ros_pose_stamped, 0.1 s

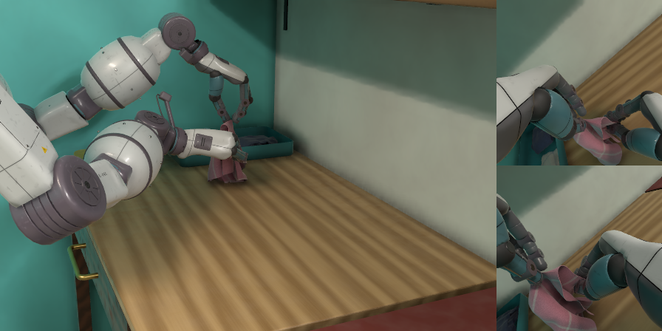R 718 276 105, 61 66 -44, 74 -67 1, 0, tips 18 52 153, 31 61 154, 6 64 154. L 722 317 185, 8 7 -99, -100 6 -8, 5, tips 19 -47 152, 30 -69 153, 6 -74 155. Base. Camera 288 -1158 543, 30 91 -30, 95 -31 1
right_pose: {position: {x: 0.7179, y: 0.2761, z: 0.1051}, orientation: {x: -0.777, y: -0.344, z: -0.484, w: 0.210}}
right_gripper: {position: 0.0000}
right_thumb: {thumb_x: 0.0181, thumb_y: 0.0516, thumb_z: 0.1531}
right_index: {index_x: 0.0306, index_y: 0.0609, index_z: 0.1544}
right_middle: {middle_x: 0.0057, middle_y: 0.0636, middle_z: 0.1538}
left_pose: {position: {x: 0.7221, y: 0.3175, z: 0.1849}, orientation: {x: -0.687, y: 0.724, z: -0.003, w: 0.055}}
left_gripper: {position: 0.0048}
left_thumb: {thumb_x: 0.0194, thumb_y: -0.0466, thumb_z: 0.1523}
left_index: {index_x: 0.0304, index_y: -0.0695, index_z: 0.1534}
left_middle: {middle_x: 0.0059, middle_y: -0.0741, middle_z: 0.1546}
base: {forward: 0.0000, left: 0.0000, turn_left: 0.000}

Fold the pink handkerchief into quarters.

right_pose: {position: {x: 0.7135, y: 0.2672, z: 0.1101}, orientation: {x: -0.777, y: -0.345, z: -0.483, w: 0.208}}
right_gripper: {position: 0.0003}
right_thumb: {thumb_x: 0.0261, thumb_y: 0.0892, thumb_z: 0.1351}
right_index: {index_x: 0.0280, index_y: 0.0362, index_z: 0.1421}
right_middle: {middle_x: 0.0068, middle_y: 0.0526, middle_z: 0.1483}
left_pose: {position: {x: 0.7221, y: 0.3175, z: 0.1800}, orientation: {x: -0.687, y: 0.724, z: -0.002, w: 0.055}}
left_gripper: {position: 0.0408}
left_thumb: {thumb_x: 0.0219, thumb_y: -0.0274, thumb_z: 0.1532}
left_index: {index_x: 0.0291, index_y: -0.0890, index_z: 0.1539}
left_middle: {middle_x: 0.0059, middle_y: -0.0872, middle_z: 0.1538}
base: {forward: 0.0000, left: 0.0001, turn_left: 0.000}
